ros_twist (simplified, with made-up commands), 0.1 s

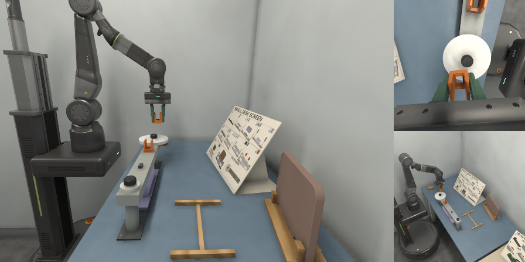R 390 -36 217, 0 1 -100, -98 -20 0, 33. Base. Camera 507 -949 405, 6 97 -25, 100 -6 3

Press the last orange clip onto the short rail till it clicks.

twist: {linear: {x: -0.012, y: -0.219, z: 0.061}, angular: {x: -0.03, y: -0.02, z: -0.15}}
gripper: {position: 0.000}
cmd_vel: {linear: {x: 0.000, y: 0.000}, angular: {z: 0.00}}
